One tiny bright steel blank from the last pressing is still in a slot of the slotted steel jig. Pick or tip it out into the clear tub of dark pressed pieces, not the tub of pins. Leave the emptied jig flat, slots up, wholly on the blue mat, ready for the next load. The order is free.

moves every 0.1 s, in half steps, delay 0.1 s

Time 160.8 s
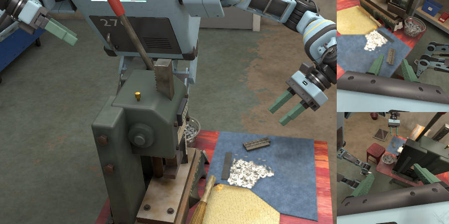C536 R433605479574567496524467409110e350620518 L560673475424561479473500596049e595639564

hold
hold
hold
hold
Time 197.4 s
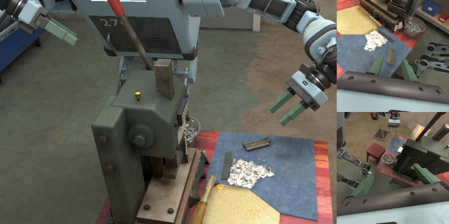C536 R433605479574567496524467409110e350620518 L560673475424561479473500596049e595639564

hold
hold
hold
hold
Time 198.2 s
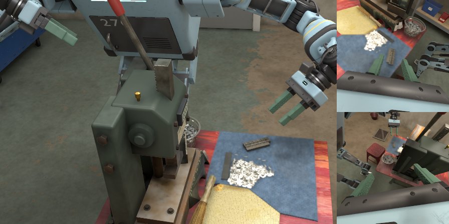C536 R433605479574567496524467409110e350620518 L560673475424561479473500596049e595639564

hold
hold
hold
hold
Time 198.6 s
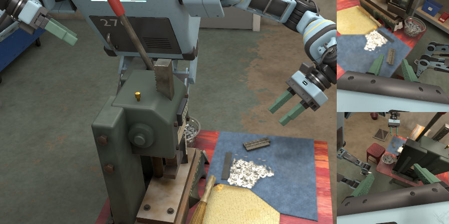C536 R433605479574567496524467409110e350620518 L560673475424561479473500596049e595639564

hold
hold
hold
hold
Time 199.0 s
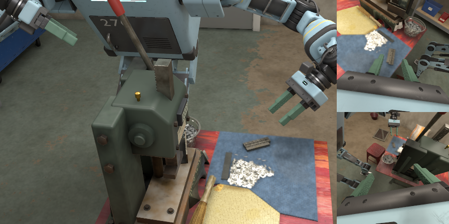C536 R433605479574567496524467409110e350620518 L560673475424561479473500596049e595639564

hold
hold
hold
hold
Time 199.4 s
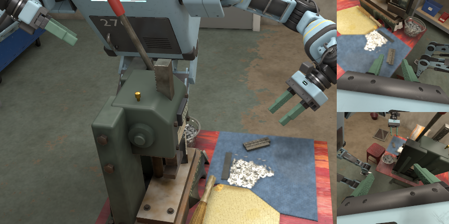C536 R433605479574567496524467409110e350620518 L560673475424561479473500596049e595639564

hold
hold
hold
hold
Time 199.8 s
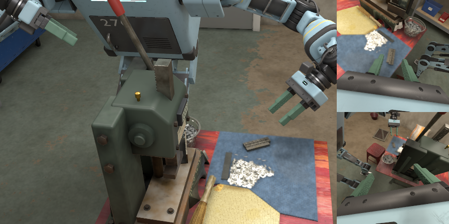C536 R433605479574567496524467409110e350620518 L560673475424561479473500596049e595639564

hold
hold
hold
hold
hold
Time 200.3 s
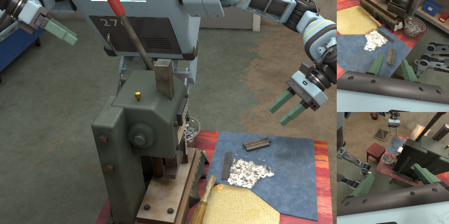C536 R433605479574567496524467409110e350620518 L560673475424561479473500596049e595639564

hold
hold
hold
hold
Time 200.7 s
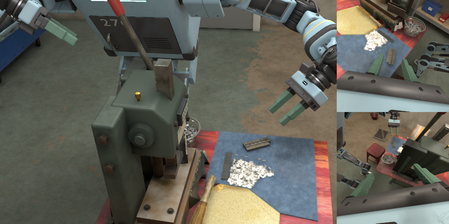C536 R433605479574567496524467409110e350620518 L560673475424561479473500596049e595639564

hold
hold
hold
hold
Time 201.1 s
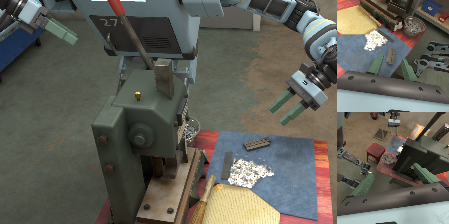C536 R433605479574567496524467409110e350620518 L560673475424561479473500596049e595639564

hold
hold
hold
hold
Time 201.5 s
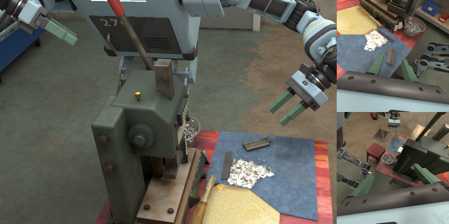C536 R433605479574567496524467409110e350620518 L560673475424561479473500596049e595639564

hold
hold
hold
hold
hold
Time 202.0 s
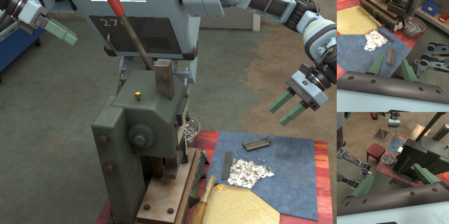C536 R433605479574567496524467409110e350620518 L560673475424561479473500596049e595639564

hold
hold
hold
hold
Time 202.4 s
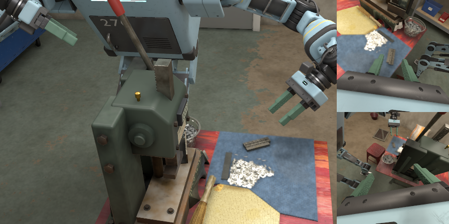C536 R433605479574567496524467409110e350620518 L560673475424561479473500596049e595639564

hold
hold
hold
hold
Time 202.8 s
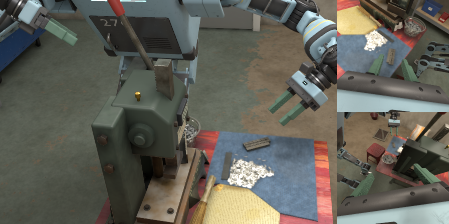C536 R433605479574567496524467409110e350620518 L560673475424561479473500596049e595639564

hold
hold
hold
hold
hold
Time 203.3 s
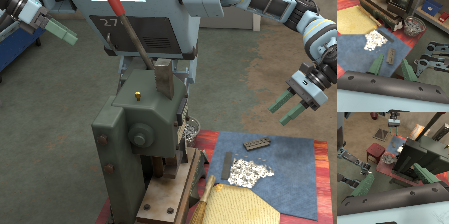C536 R433605479574567496524467409110e350620518 L560673475424561479473500596049e595639564

hold
hold
hold
hold
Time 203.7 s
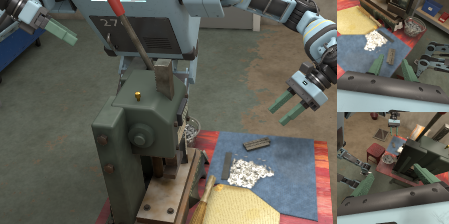C536 R433605479574567496524467409110e350620518 L560673475424561479473500596049e595639564

hold
hold
hold
hold
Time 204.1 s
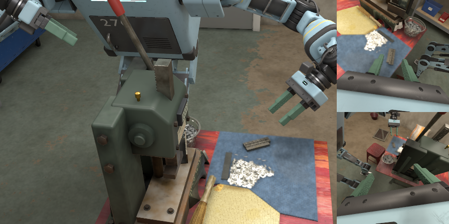C536 R433605479574567496524467409110e350620518 L560673475424561479473500596049e595639564

hold
hold
hold
hold
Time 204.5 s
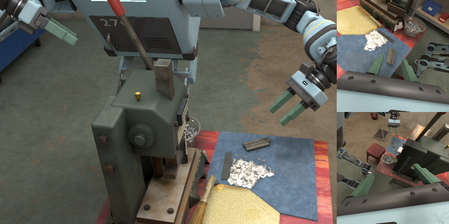C536 R433605479574567496524467409110e350620518 L560673475424561479473500596049e595639564

hold
hold
hold
hold
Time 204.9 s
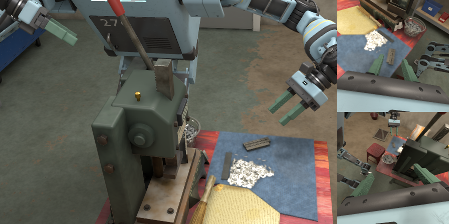C536 R433605479574567496524467409110e350620518 L560673475424561479473500596049e595639564

hold
hold
hold
hold
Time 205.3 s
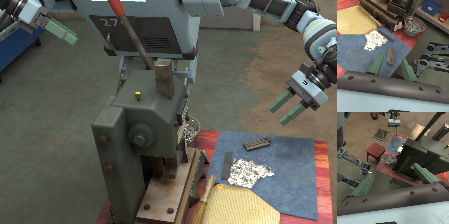C536 R433605479574567496524467409110e350620518 L560673475424561479473500596049e595639564

hold
hold
hold
hold
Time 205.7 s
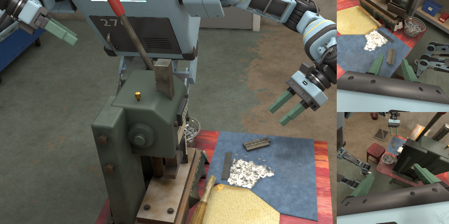C536 R433605479574567496524467409110e350620518 L560673475424561479473500596049e595639564

hold
hold
hold
hold
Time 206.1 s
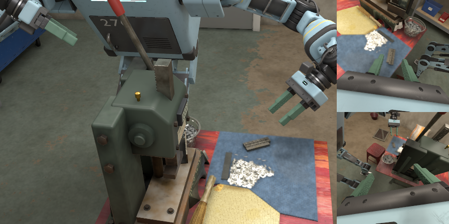C536 R433605479574567496524467409110e350620518 L560673475424561479473500596049e595639564

hold
hold
hold
hold
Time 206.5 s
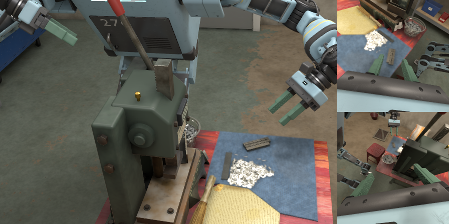C536 R433605479574567496524467409110e350620518 L560673475424561479473500596049e595639564

hold
hold
hold
hold
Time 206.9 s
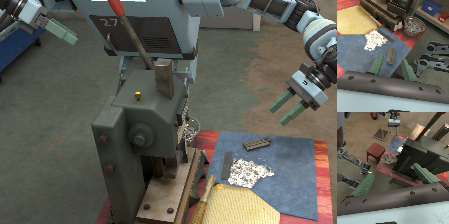C536 R433605479574567496524467409110e350620518 L560673475424561479473500596049e595639564

hold
hold
hold
hold
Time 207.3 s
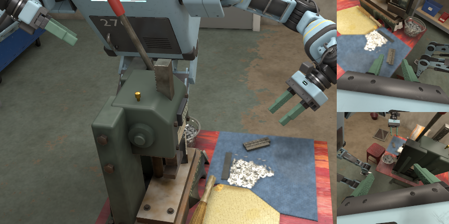C536 R433605479574567496524467409110e350620518 L560673475424561479473500596049e595639564

hold
hold
hold
hold
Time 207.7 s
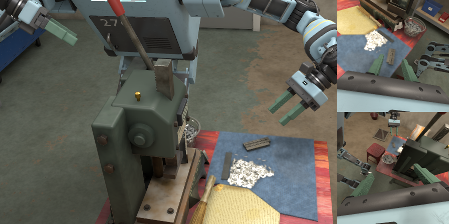C536 R433605479574567496524467409110e350620518 L560673475424561479473500596049e595639564

hold
hold
hold
hold
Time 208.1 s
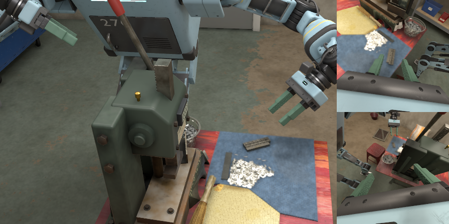C536 R433605479574567496524467409110e350620518 L560673475424561479473500596049e595639564

hold
hold
hold
hold
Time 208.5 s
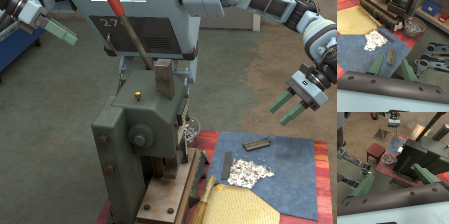C536 R433605479574567496524467409110e350620518 L560673475424561479473500596049e595639564

hold
hold
hold
hold
hold
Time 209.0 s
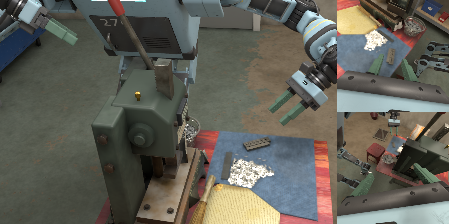C536 R433605479574567496524467409110e350620518 L560673475424561479473500596049e595639564

hold
hold
hold
hold
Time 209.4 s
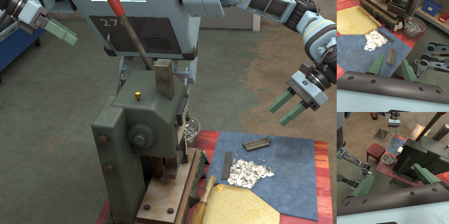C536 R433605479574567496524467409110e350620518 L560673475424561479473500596049e595639564

hold
hold
hold
hold
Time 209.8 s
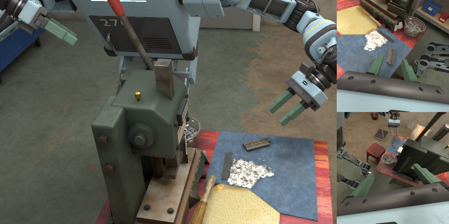C536 R433605479574567496524467409110e350620518 L560673475424561479473500596049e595639564

hold
hold
hold
hold
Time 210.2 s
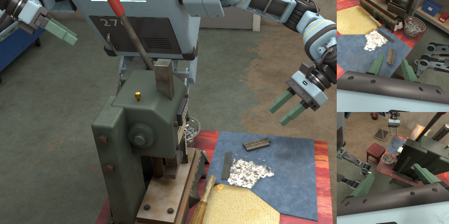C536 R433605479574567496524467409110e350620518 L560673475424561479473500596049e595639564

hold
hold
hold
hold
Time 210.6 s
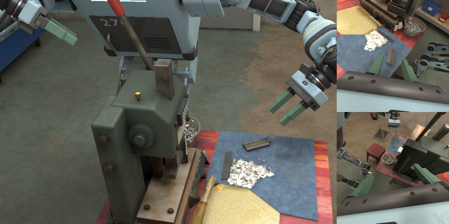C536 R433605479574567496524467409110e350620518 L560673475424561479473500596049e595639564

hold
hold
hold
hold
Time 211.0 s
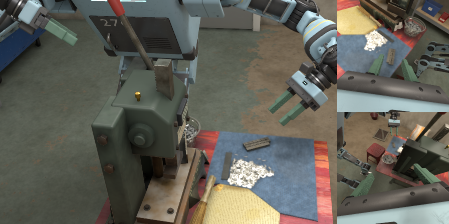C536 R433605479574567496524467409110e350620518 L560673475424561479473500596049e595639564

hold
hold
hold
hold
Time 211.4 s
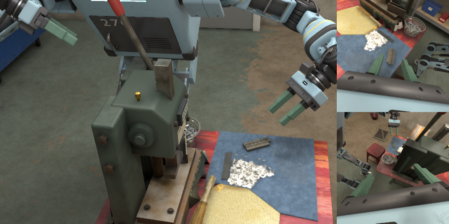C536 R433605479574567496524467409110e350620518 L560673475424561479473500596049e595639564

hold
hold
hold
hold
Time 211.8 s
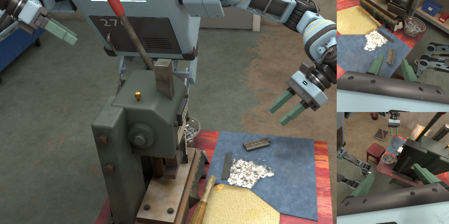C536 R433605479574567496524467409110e350620518 L560673475424561479473500596049e595639564

hold
hold
hold
hold
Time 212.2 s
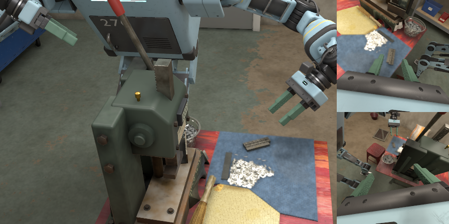C536 R433605479574567496524467409110e350620518 L560673475424561479473500596049e595639564

hold
hold
hold
hold
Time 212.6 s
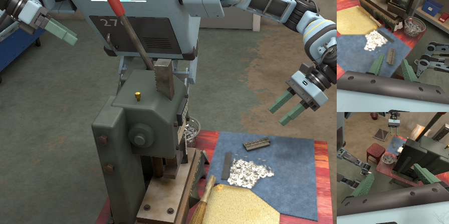C536 R433605479574567496524467409110e350620518 L560673475424561479473500596049e595639564

hold
hold
hold
hold
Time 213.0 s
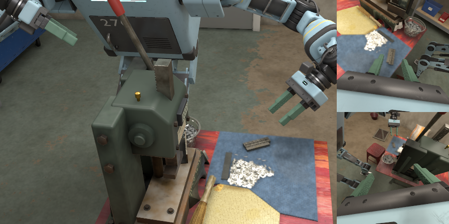C536 R433605479574567496524467409110e350620518 L560673475424561479473500596049e595639564

hold
hold
hold
hold
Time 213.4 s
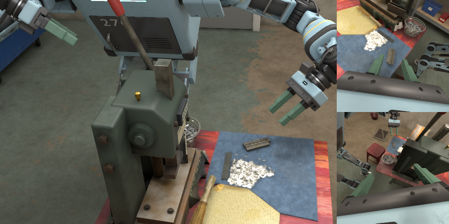C536 R433605479574567496524467409110e350620518 L560673475424561479473500596049e595639564

hold
hold
hold
hold
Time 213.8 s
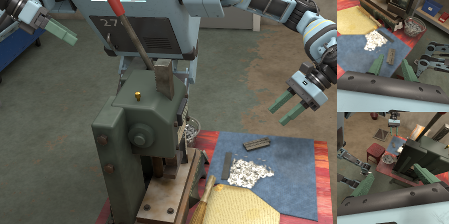C536 R433605479574567496524467409110e350620518 L560673475424561479473500596049e595639564

hold
hold
hold
hold
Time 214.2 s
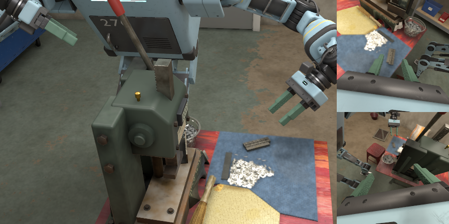C536 R433605479574567496524467409110e350620518 L560673475424561479473500596049e595639564

hold
hold
hold
hold
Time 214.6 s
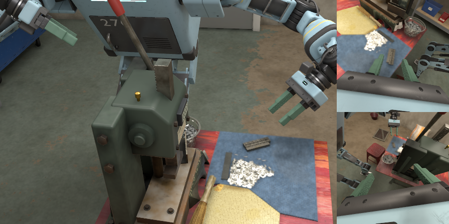C536 R433605479574567496524467409110e350620518 L560673475424561479473500596049e595639564

hold
hold
hold
hold
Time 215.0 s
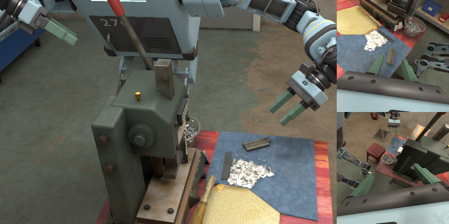C536 R433605479574567496524467409110e350620518 L560673475424561479473500596049e595639564

hold
hold
hold
hold
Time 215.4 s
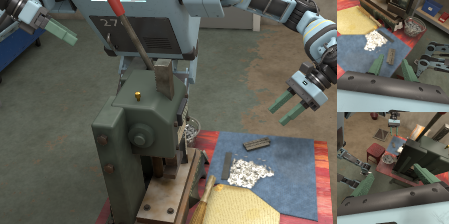C536 R433605479574567496524467409110e350620518 L560673475424561479473500596049e595639564

hold
hold
hold
hold
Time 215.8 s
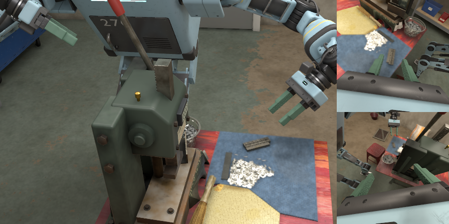C536 R433605479574567496524467409110e350620518 L560673475424561479473500596049e595639564

hold
hold
hold
hold
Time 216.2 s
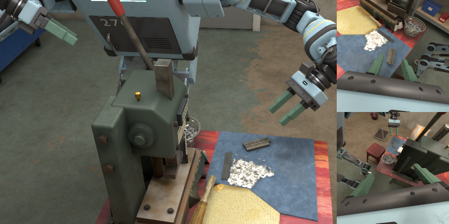C536 R433605479574567496524467409110e350620518 L560673475424561479473500596049e595639564

hold
hold
hold
hold
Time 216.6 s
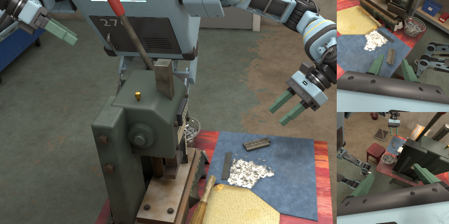C536 R433605479574567496524467409110e350620518 L560673475424561479473500596049e595639564

hold
hold
hold
hold
hold
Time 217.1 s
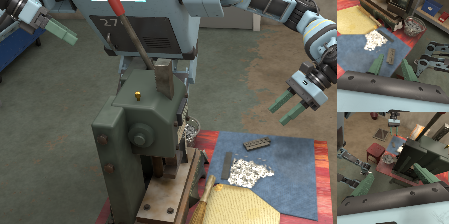C536 R433605479574567496524467409110e350620518 L560673475424561479473500596049e595639564

hold
hold
hold
hold
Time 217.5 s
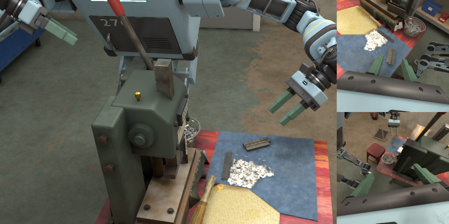C536 R433605479574567496524467409110e350620518 L560673475424561479473500596049e595639564

hold
hold
hold
hold
